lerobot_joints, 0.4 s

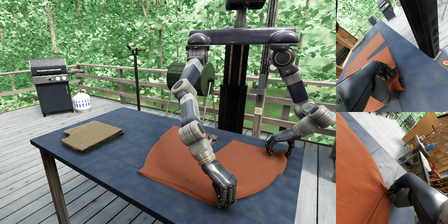R joints 1 66 -58 16 90 -52 -76, 683 -38 816, 13 -1 -99, 34 94 3, 0, tips 14 47 122, 20 57 126, 3 54 124, -13 50 122, -28 51 109. L joints 79 29 -82 96 68 -105 -94, 324 203 815, -1 -2 -100, 34 94 -2, 45, tips 15 -17 124, 21 -78 125, 4 -76 125, -13 -76 121, -28 -79 109. Torso joints 598. Base. Camera 1223 -59 1302, -91 -26 -33, -27 96 -2
{"right_j1.pos": 0.7, "right_j2.pos": 66.0, "right_j3.pos": -58.3, "right_j4.pos": 15.8, "right_j5.pos": 90.4, "right_j6.pos": -52.3, "right_j7.pos": -76.4, "right_grip.pos": 0, "right_thumb_x.pos": 13.8, "right_thumb_y.pos": 46.6, "right_thumb_z.pos": 121.7, "right_index_x.pos": 20.0, "right_index_y.pos": 56.8, "right_index_z.pos": 125.8, "right_middle_x.pos": 2.7, "right_middle_y.pos": 54.0, "right_middle_z.pos": 124.2, "right_ring_x.pos": -12.5, "right_ring_y.pos": 50.1, "right_ring_z.pos": 121.8, "right_little_x.pos": -27.7, "right_little_y.pos": 51.2, "right_little_z.pos": 109.2, "left_j1.pos": 79.1, "left_j2.pos": 28.9, "left_j3.pos": -82.1, "left_j4.pos": 96.3, "left_j5.pos": 67.8, "left_j6.pos": -105.3, "left_j7.pos": -94.3, "left_grip.pos": 47, "left_thumb_x.pos": 15.1, "left_thumb_y.pos": -17.1, "left_thumb_z.pos": 124.2, "left_index_x.pos": 21.4, "left_index_y.pos": -77.7, "left_index_z.pos": 125.1, "left_middle_x.pos": 4.2, "left_middle_y.pos": -75.9, "left_middle_z.pos": 125.1, "left_ring_x.pos": -12.7, "left_ring_y.pos": -76.4, "left_ring_z.pos": 121.4, "left_little_x.pos": -28.0, "left_little_y.pos": -78.7, "left_little_z.pos": 109.5, "t1.pos": 597.8, "forward.pos": 0.0, "left.pos": 0.0, "turn_left.pos": 0.0}

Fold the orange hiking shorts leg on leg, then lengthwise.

{"right_j1.pos": 0.3, "right_j2.pos": 66.1, "right_j3.pos": -58.0, "right_j4.pos": 14.8, "right_j5.pos": 90.6, "right_j6.pos": -52.2, "right_j7.pos": -77.0, "right_grip.pos": 0, "right_thumb_x.pos": 19.8, "right_thumb_y.pos": 74.6, "right_thumb_z.pos": 105.4, "right_index_x.pos": 19.7, "right_index_y.pos": 34.7, "right_index_z.pos": 115.7, "right_middle_x.pos": 4.2, "right_middle_y.pos": 45.8, "right_middle_z.pos": 120.1, "right_ring_x.pos": -12.5, "right_ring_y.pos": 50.0, "right_ring_z.pos": 121.8, "right_little_x.pos": -27.6, "right_little_y.pos": 51.2, "right_little_z.pos": 109.2, "left_j1.pos": 79.1, "left_j2.pos": 28.6, "left_j3.pos": -82.5, "left_j4.pos": 96.4, "left_j5.pos": 67.3, "left_j6.pos": -105.1, "left_j7.pos": -94.2, "left_grip.pos": 41, "left_thumb_x.pos": 15.6, "left_thumb_y.pos": -26.0, "left_thumb_z.pos": 123.2, "left_index_x.pos": 21.0, "left_index_y.pos": -73.6, "left_index_z.pos": 125.1, "left_middle_x.pos": 4.1, "left_middle_y.pos": -74.1, "left_middle_z.pos": 125.1, "left_ring_x.pos": -12.7, "left_ring_y.pos": -71.5, "left_ring_z.pos": 121.4, "left_little_x.pos": -27.0, "left_little_y.pos": -73.7, "left_little_z.pos": 109.5, "t1.pos": 597.3, "forward.pos": -0.2, "left.pos": 0.2, "turn_left.pos": 0.0}
